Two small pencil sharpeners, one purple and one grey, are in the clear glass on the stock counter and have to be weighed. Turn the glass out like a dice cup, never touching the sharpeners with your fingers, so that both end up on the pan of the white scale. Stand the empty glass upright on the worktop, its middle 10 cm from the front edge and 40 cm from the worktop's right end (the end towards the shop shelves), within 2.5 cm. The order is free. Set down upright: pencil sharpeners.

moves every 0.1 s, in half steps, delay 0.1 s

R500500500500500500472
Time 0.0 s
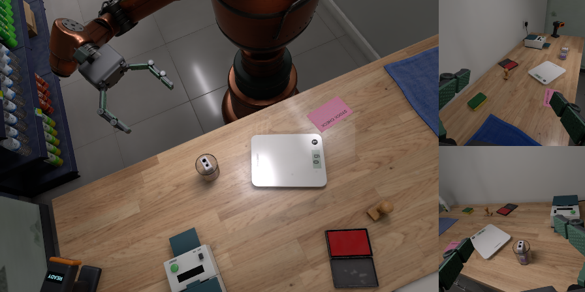C567 R441640333573531439435500424138e390670445 L637618377447538424431533565138e667642502

R503506500
R508518500501502501500
R516536498503506503500
R524554498506508506500
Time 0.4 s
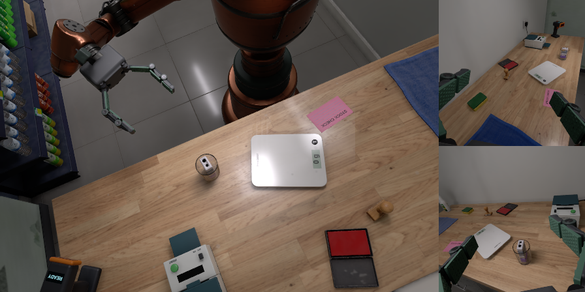C567 R442641333572531438435500424123e390671445 L637618377447538424431533565138e667642502

R532574495507512507500
R541590495510514507500
R547606492513518510500
R549612490514520511500
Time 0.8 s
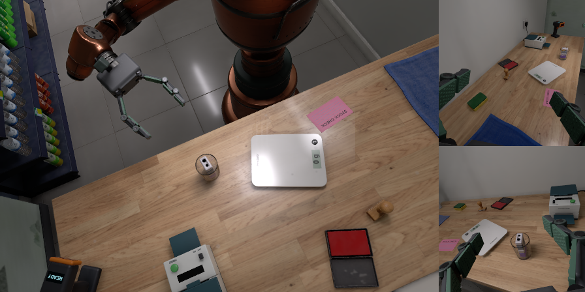C567 R447652332567536435431501428110e392673448 L637618377447538424431533565138e667642502

R551614485517524514500
R551614482519526515500
R546604478519526515500
R538586478516526515500
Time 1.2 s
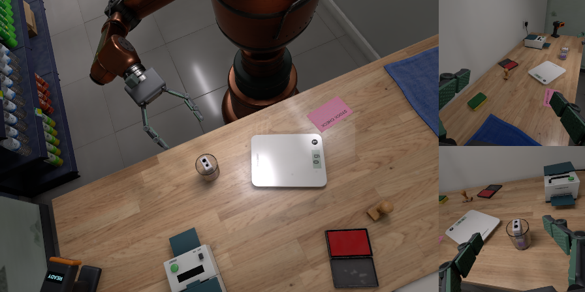C567 R454670330556546431422501437110e392673452 L637618377447538424431533565138e667642502

R528564480514522514500
R520542483511518511500
R510526487
hold
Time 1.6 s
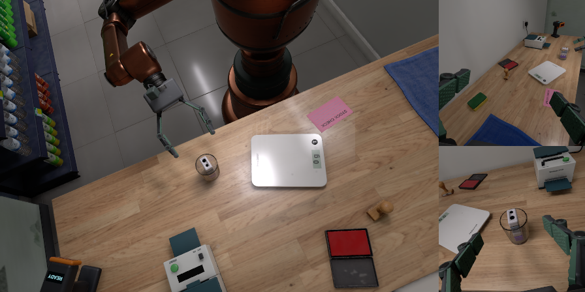C567 R459680327545554429415500447110e389669448 L637618377447538424431533565138e667642502

hold
R500500500501502501500
hold
R500498500
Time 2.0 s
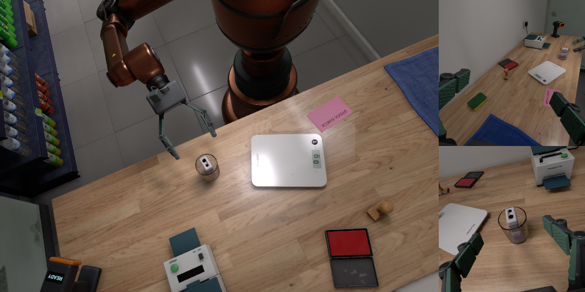C567 R459681326543556429414500448110e389668446 L637618377447538424431533565138e667642502

hold
hold
R501504496
R504512490
R511526477
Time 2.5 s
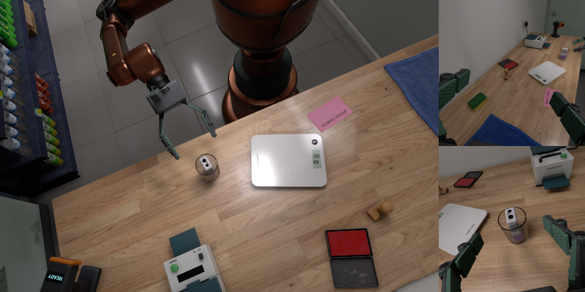C567 R459681326543556429414500449110e389668445 L637618377447538424431533565138e667642502

R517540466
R524552456
R528558452
R529556453
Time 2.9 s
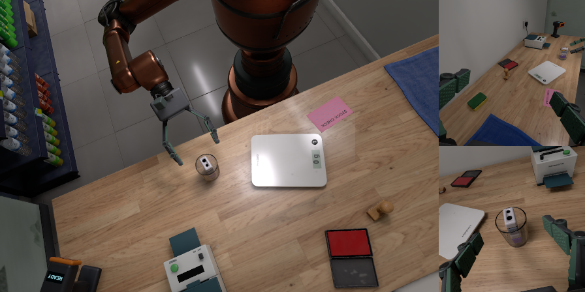C567 R461686322543556429414500449110e390671441 L637618377447538424431533565138e667642502

R526550459500498500474
R522540466
R517532474
R511522483500500500500
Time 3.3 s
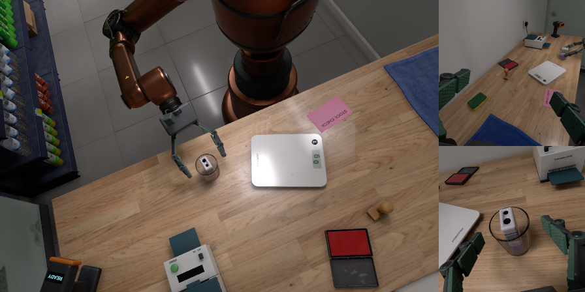C567 R465694315543556429415500448103e392676434 L637618377447538424431533565138e667642502

hold
hold
R501500499500500500461
hold
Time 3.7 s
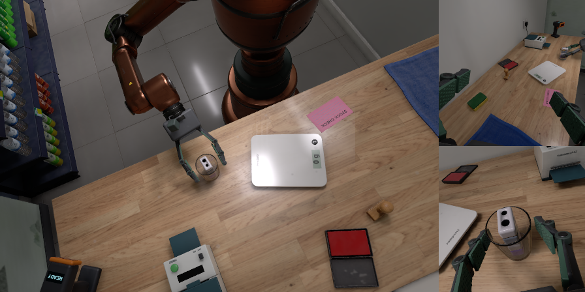C567 R467697313543556429415500448084e393677432 L637618377447538424431533565138e667642502

hold
hold
hold
hold
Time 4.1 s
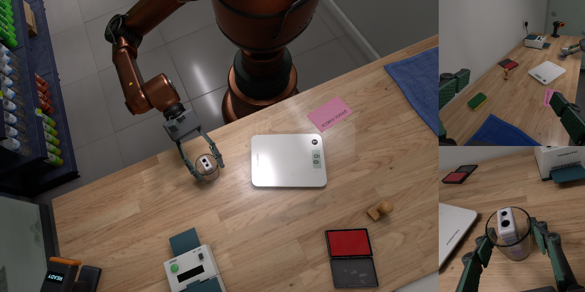C567 R467697313543556429415500448061e393677432 L637618377447538424431533565138e667642502

hold
hold
hold
hold
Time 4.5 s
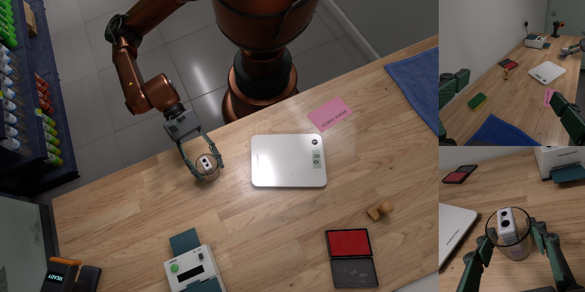C567 R467697313543556429415500448061e393677432 L637618377447538424431533565138e667642502

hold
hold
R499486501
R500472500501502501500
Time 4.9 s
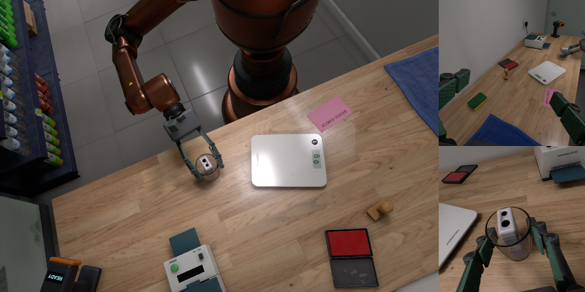C567 R467697313543556429415500448061e393677432 L637618377447538424431533565138e667642502

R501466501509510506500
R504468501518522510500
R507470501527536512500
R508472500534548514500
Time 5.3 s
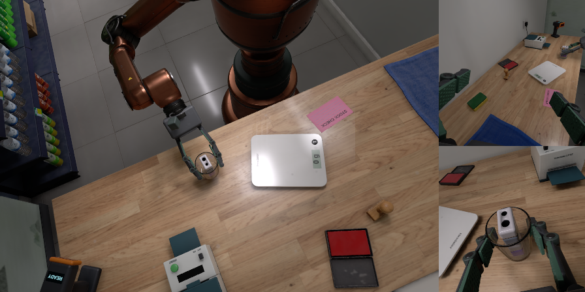C567 R467693313538561430412500453062e392675428 L637618377447538424431533565138e667642502

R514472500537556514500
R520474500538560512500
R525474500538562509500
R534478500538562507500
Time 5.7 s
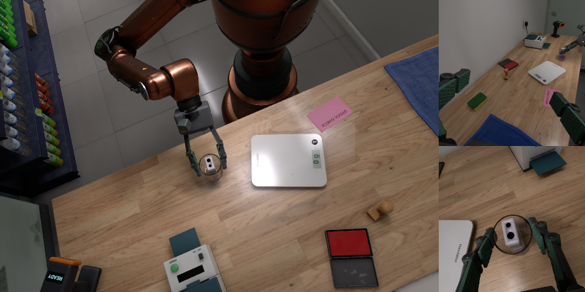C567 R470690313515575436402501479064e393669408 L637618377447538424431533565138e667642502

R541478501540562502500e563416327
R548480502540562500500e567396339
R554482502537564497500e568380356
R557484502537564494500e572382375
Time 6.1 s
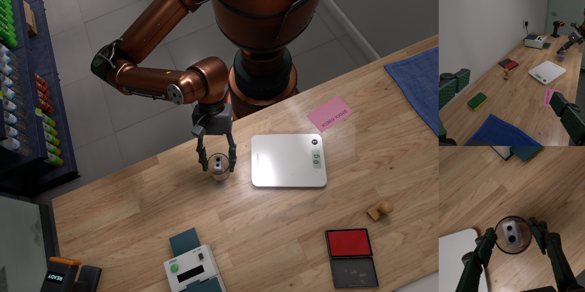C567 R476687313495587452401501511064e402658381 L637618377447538424431533565138e667642502

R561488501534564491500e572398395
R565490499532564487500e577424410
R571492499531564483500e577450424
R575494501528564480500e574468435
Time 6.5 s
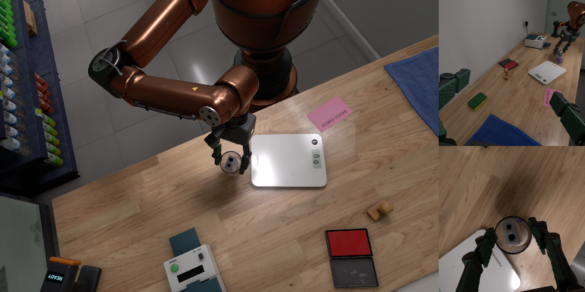C567 R485686313486595472410499543063e413641363 L637618377447538424431533565138e667642502

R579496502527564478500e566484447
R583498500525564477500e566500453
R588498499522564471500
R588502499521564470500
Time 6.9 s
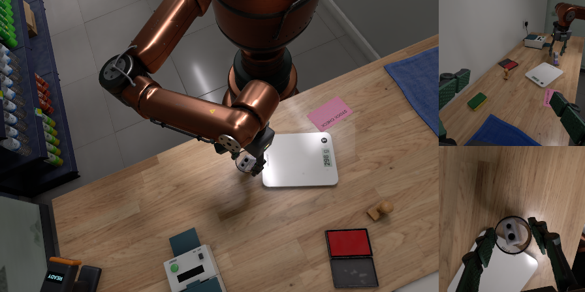C567 R496686313489599490429499571063e424638353 L637618377447538424431533565138e667642502

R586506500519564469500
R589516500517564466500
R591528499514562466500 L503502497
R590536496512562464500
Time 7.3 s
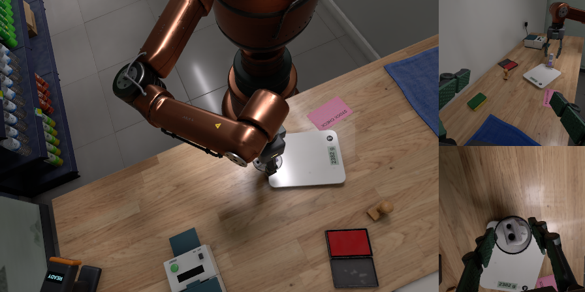C567 R508683313503600501457500590063e432642349 L636618377447538424431533565138e667642502

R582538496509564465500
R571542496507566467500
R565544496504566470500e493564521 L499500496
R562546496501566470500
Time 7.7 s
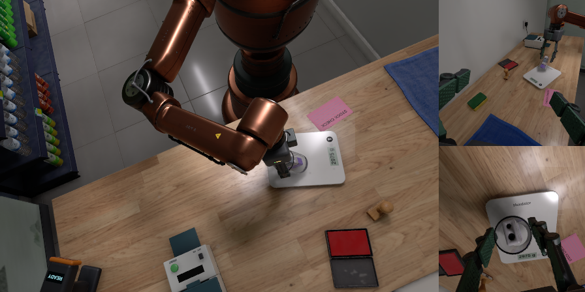C567 R521685312523597502489501599063e434649349 L637618377447538424431533565138e667642502

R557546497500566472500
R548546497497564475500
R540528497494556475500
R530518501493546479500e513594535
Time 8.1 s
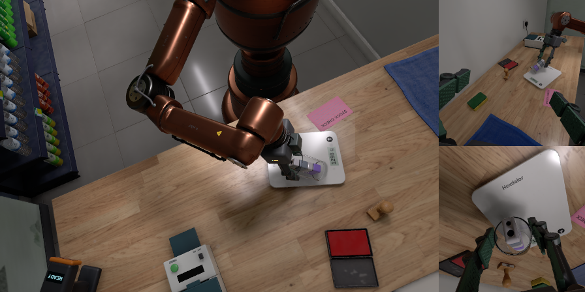C567 R530690311537592491523500597063e432658353 L637619377447538424431532565138e667642502

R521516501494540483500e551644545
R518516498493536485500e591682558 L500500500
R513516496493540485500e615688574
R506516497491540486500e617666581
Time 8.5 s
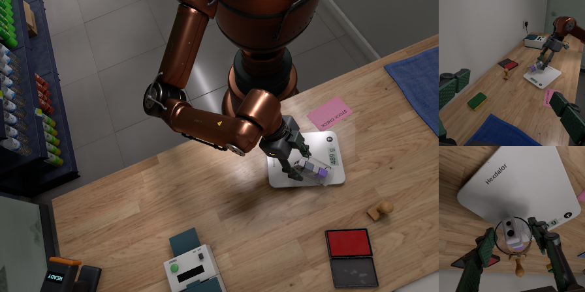C567 R534692311544587479543500590063e436675359 L637618377447538424431532565138e667642502

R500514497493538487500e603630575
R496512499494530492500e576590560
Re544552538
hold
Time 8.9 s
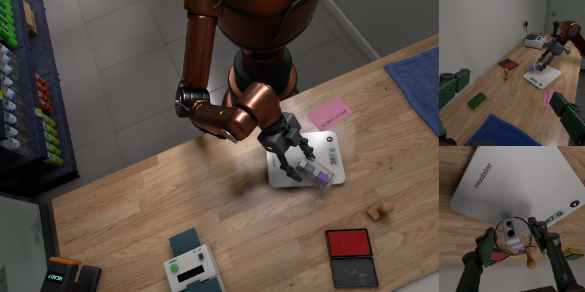C567 R534694311545583468558500581063e452697370 L637618377447538424431533565138e667642502

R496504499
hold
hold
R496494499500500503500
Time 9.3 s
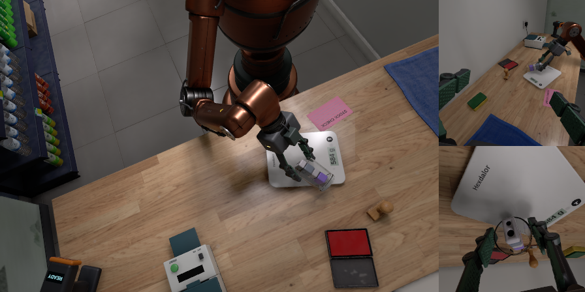C567 R534694311545583466560500580063e455700372 L637618377447538424431533565138e667642502

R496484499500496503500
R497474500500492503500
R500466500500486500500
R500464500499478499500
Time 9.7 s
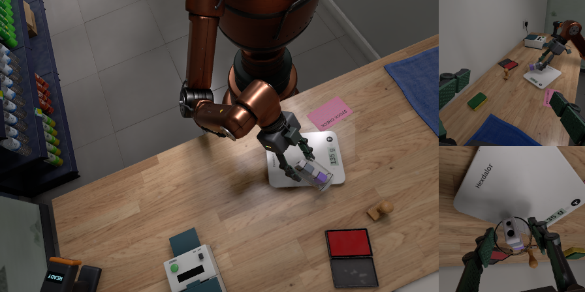C567 R534692311544584468559500581063e455698371 L637618377447538424431533565138e667642502

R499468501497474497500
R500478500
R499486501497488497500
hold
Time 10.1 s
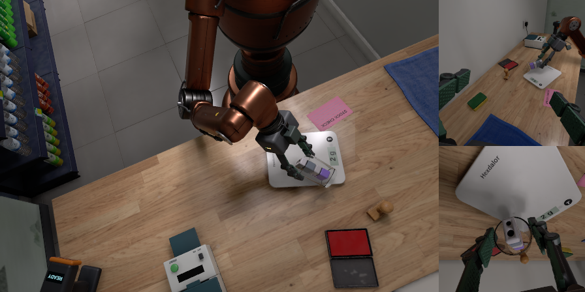C567 R534688311548583473549500587063e455695368 L637618377447538424431533565138e667642502

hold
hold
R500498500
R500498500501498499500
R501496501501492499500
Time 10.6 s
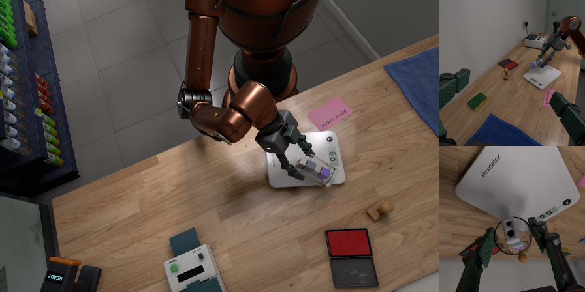C567 R534687311549583473548500588063e455695367 L637618377447538424431533565138e667642502

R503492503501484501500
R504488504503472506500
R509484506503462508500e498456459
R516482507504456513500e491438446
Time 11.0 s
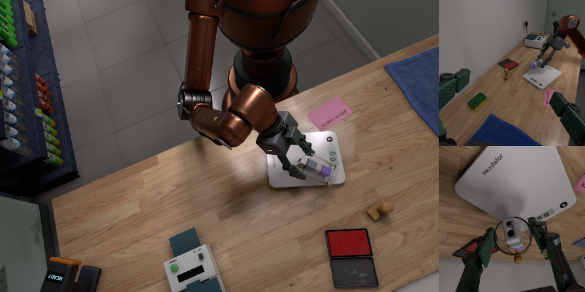C567 R534687311550584479540500592063e455694366 L637618377447538424431533565138e667642502

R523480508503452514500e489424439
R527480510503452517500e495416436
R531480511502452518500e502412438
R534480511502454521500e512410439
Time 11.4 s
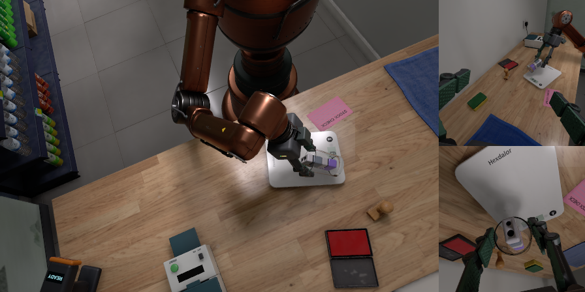C567 R538684312546589493516500599063e454684357 L637618377447538424431533565138e667642502

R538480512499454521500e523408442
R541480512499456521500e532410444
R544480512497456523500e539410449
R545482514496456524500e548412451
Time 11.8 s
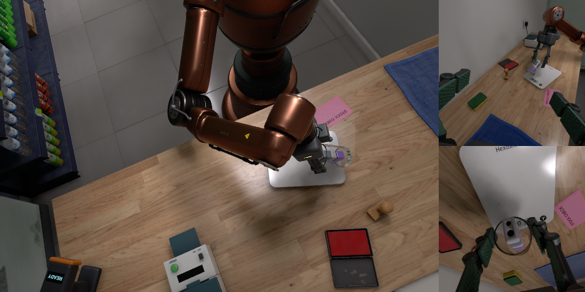C567 R544682314535594503491500600063e457670348 L637618377447538424431533565138e667642502

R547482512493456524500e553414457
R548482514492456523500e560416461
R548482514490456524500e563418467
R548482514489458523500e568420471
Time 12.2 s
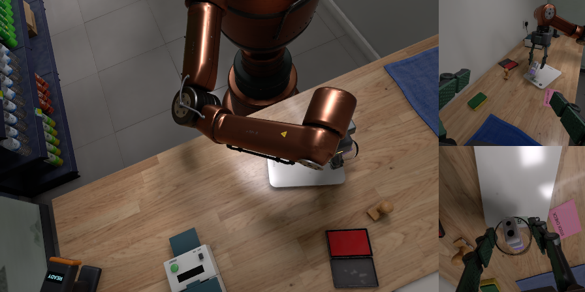C567 R551680316521598507468500595063e465657341 L637618377447538424431533565138e667642502

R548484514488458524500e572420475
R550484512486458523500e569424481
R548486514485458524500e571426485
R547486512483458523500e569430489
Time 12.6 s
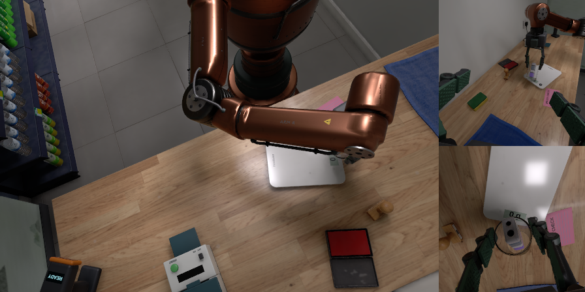C567 R559678318506600504448500585063e475645337 L637618377447538424431533565138e667642502

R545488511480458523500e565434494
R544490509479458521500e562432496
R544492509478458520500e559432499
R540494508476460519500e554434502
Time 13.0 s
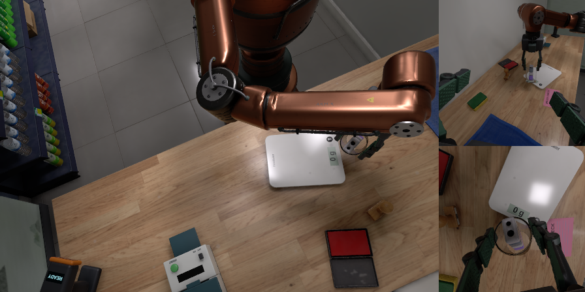C567 R566677320493600494430500572063e486634336 L637618377447538424431533565138e667642502

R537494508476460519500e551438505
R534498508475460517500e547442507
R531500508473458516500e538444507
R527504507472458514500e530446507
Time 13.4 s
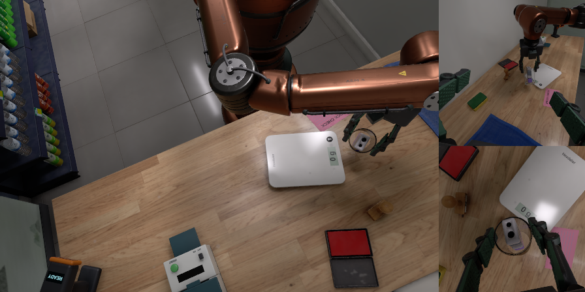C567 R572676321486597479417500555063e494625336 L637618377447538424431533565138e667642502

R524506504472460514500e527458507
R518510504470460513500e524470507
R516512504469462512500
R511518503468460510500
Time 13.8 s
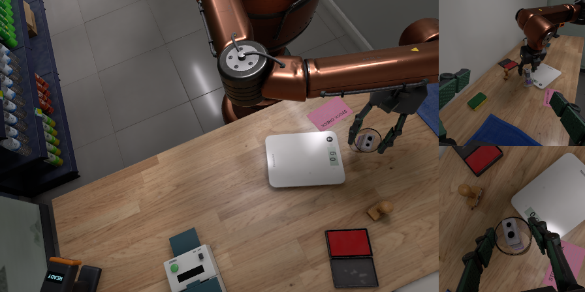C567 R575678321485591461407501536063e498618337 L637618377447538424431533565138e667642502

R510520501469460509500
R506526500468460507500
R504530499469462506500
R500530500472468503500
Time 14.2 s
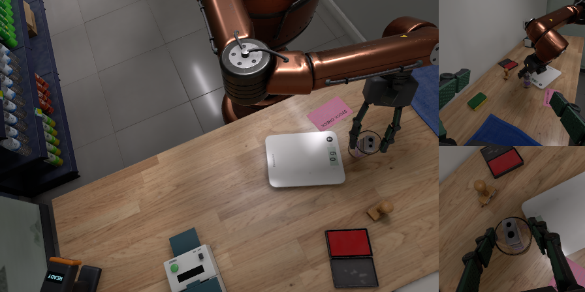C567 R577681321491582443401501516063e499617337 L637618377447538424431533565138e667642502

R500526500477474503500
R499516501484484502500
hold
R499500501497496500500
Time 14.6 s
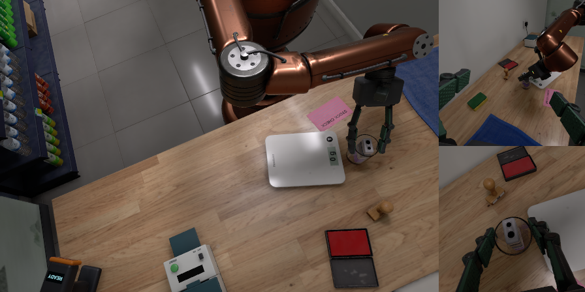C567 R577685321498574433400500503063e498618337 L637618377447538424431533565138e667642502

hold
R500498500
hold
hold
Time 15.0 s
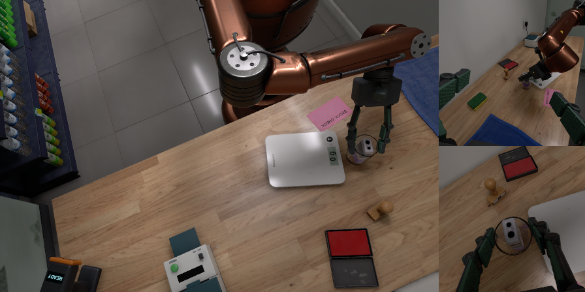C567 R577686321499574433400500501063e497618337 L637618377447538424431533565138e667642502

R500502503
R499506501
R499512501
R499514501
R499514501
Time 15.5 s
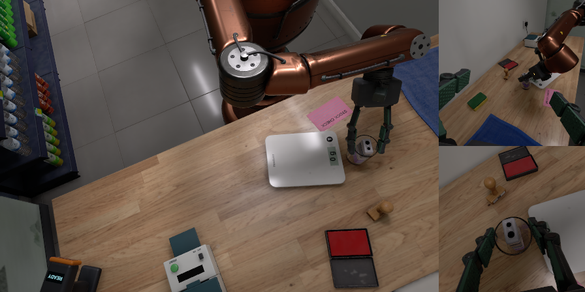C567 R577687321499574433400500501063e497619337 L637618377447538424431533565138e667642502

R499514501
hold
R499498501
hold
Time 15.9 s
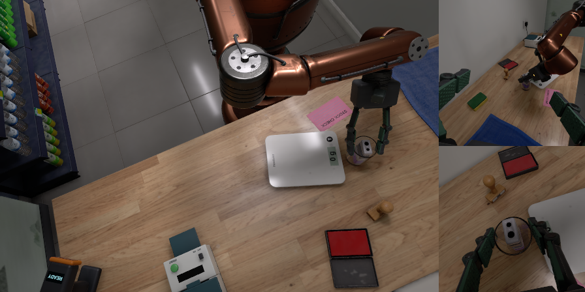C567 R577688321500574433400501501063e497620337 L637618377447538424431533565138e667642502

hold
hold
hold
hold
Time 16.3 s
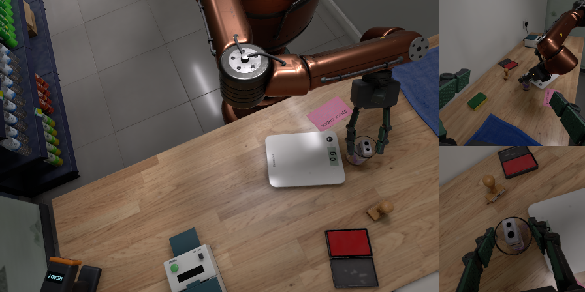C567 R577688321499574433400500501063e497620337 L637618377447538424431533565138e667642502

R500498500500500500517
hold
hold
hold
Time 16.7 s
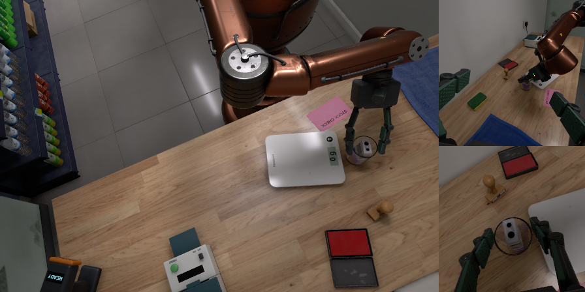C567 R577688321499574433400500501074e497620337 L637618377447538424431533565138e667642502

hold
hold
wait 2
R499514499490500502500
R499530499479500502500
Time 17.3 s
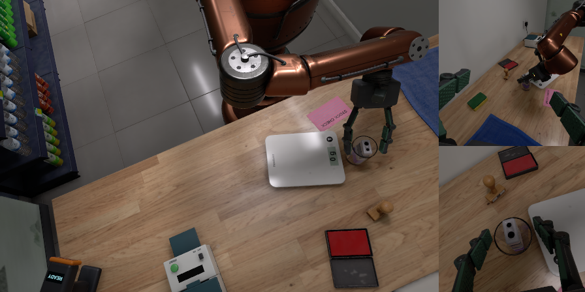C567 R577688321499574433400500501080e497620337 L637618377447538424431533565138e667642502

R499544499470498502500
R501546499466498500500e544520509
R501540499469498500500e545510511
R501530501475498500500e543500511
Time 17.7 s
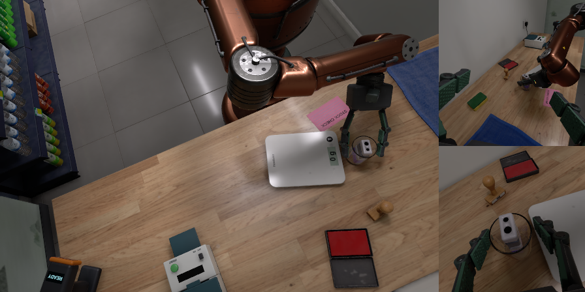C567 R577694321499564423400500501080e501623338 L637618377447538424431533565138e667642502

R500518500483500500500e531496508
hold
hold
R500500500499500501465
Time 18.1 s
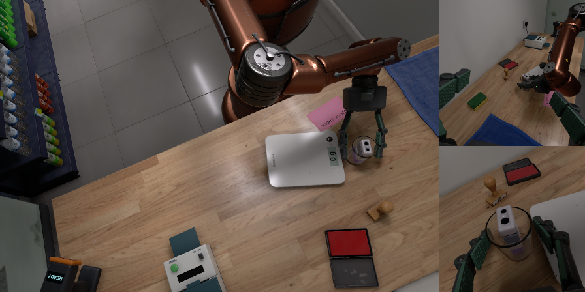C567 R577697321499556417400500501080e507623339 L637618377447538424431533565138e667642502

R500500500500500500500
hold
hold
hold
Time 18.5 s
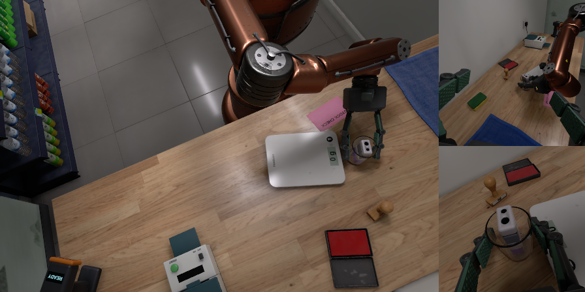C567 R577697321499556417400500501064e507623339 L637618377447538424431533565138e667642502

hold
R499500501
hold
hold
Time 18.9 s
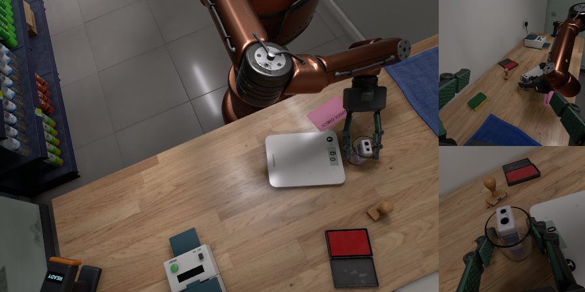C567 R577697321499556417400500501061e507623339 L637618377447538424431533565138e667642502

hold
hold
hold
R492496500
R486492500e493480499
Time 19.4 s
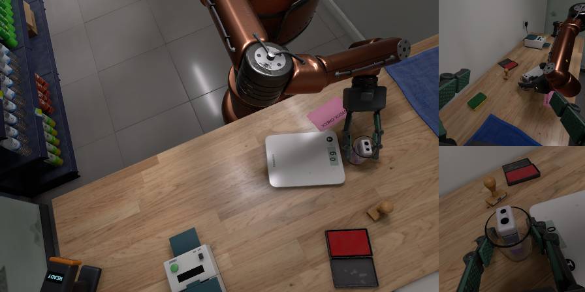C567 R577697321499556417400500501061e507623339 L637618377447538424431533565138e667642502

R477492500e490472499
R473492499e492466500
R469494500
R466494500
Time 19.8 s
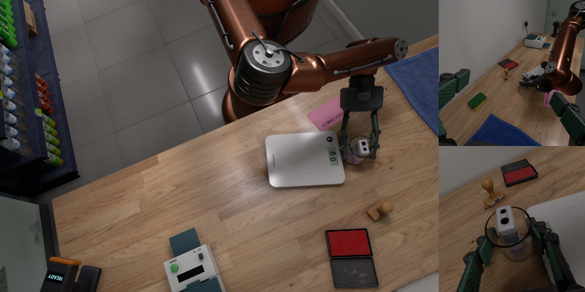C567 R574697321499556417400500500061e506620339 L637618377447538424431533565138e667642502

R462496499
R455498498
R449498498
R450498499
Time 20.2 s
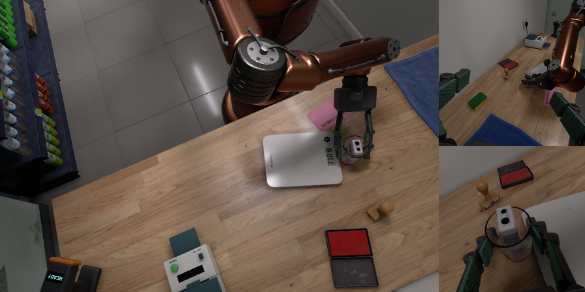C567 R570696320500556417400501500061e502617338 L637618377447538424431532565138e667642502

R455498498
R462498499
R473496499
R483492500
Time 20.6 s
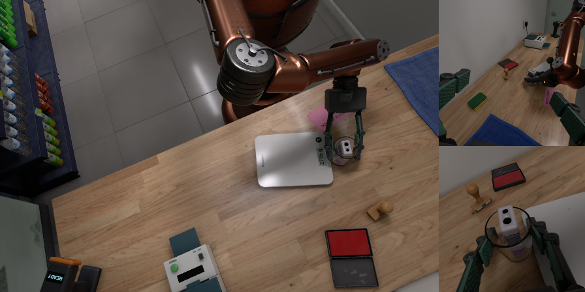C567 R564696320500556417400501500061e497616337 L637618377447538424431533565138e667642502

hold
R494492500
hold
hold
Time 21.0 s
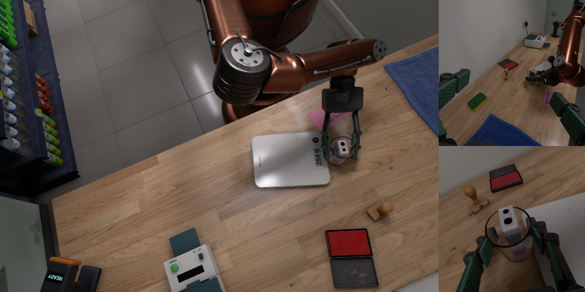C567 R562695320500556417400500500061e496616337 L637618377447538424431533565138e667642502

hold
hold
R501486501
R504472501500500503500
